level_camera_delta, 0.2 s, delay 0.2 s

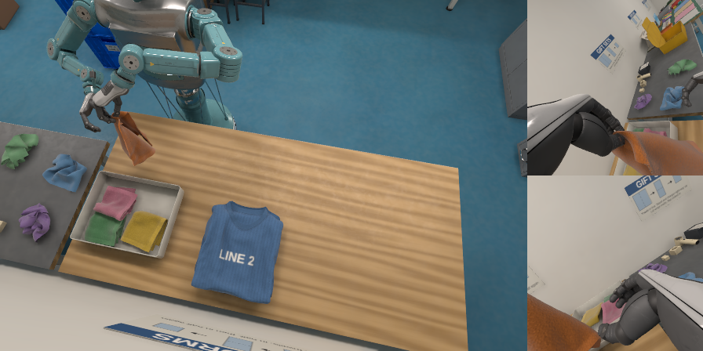R -664 989 620, 70 26 -66, -68 0 -73, 40, tips 15 20 124, 21 74 125, 4 75 125. L -504 800 528, -14 97 -22, 80 24 55, 0, tips 14 -43 123, 21 -57 126, 4 -54 124. Base. Camera 1982, -1 93 37, 100 1 0

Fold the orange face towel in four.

R505498499498502498501t500500500i500500500m500500500 L501493498499495500500t505472486i498522490m501509495 B500500500
